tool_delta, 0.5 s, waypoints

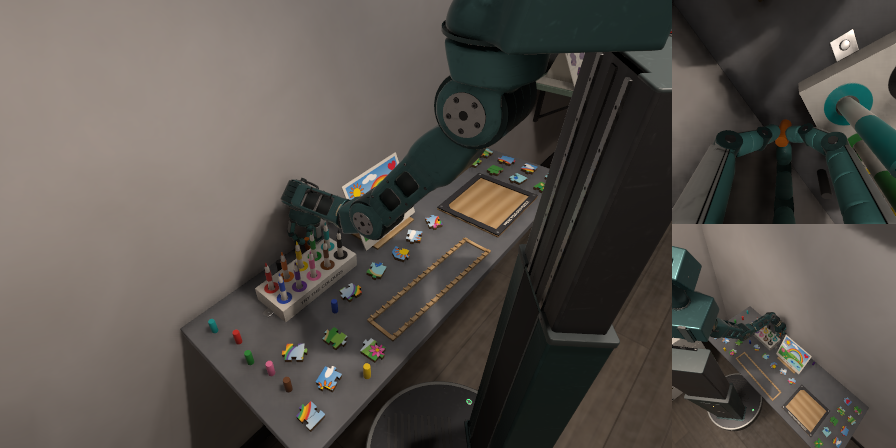R -140 834 937, -8 99 8, -25 6 -97, 10, tips 0 -14 152, 9 5 151, -13 7 151. Base. Camera 873, -4 64 77, 100 7 0

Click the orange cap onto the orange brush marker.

R498505467499501500490t500515492i484491489m518489488 B500500500
